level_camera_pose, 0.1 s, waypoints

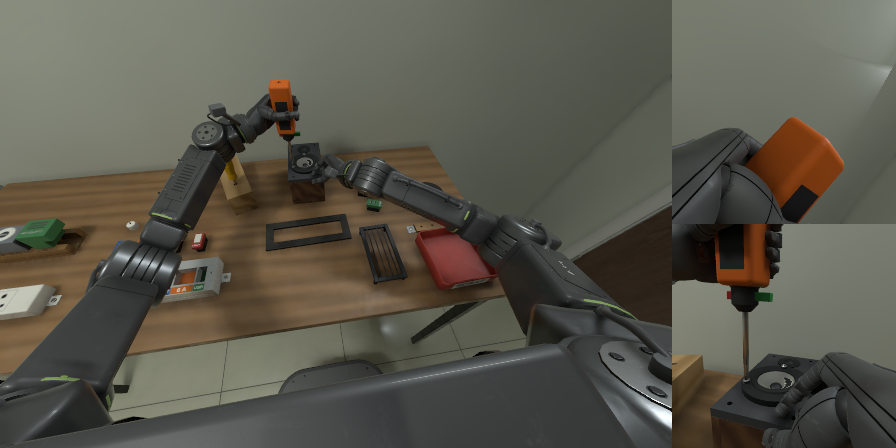R -58 415 477, -69 71 13, -7 -25 97, 5, tips 12 27 104, 13 51 106, 5 37 63, -8 34 56, -18 33 50. L -89 246 524, 100 -5 -5, -3 20 -98, 26, tips 20 -3 104, 17 -44 99, 4 -38 93, -9 -37 92, -24 -44 91. Base. Camera 523, 0 80 60, 100 0 0
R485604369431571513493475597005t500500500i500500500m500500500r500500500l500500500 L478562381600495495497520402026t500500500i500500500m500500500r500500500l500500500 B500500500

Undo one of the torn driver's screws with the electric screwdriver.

R485605370432572513493477597004i499499500 L477563381600494496497520402010t493493501i500515492m502510490r502511490l507510494
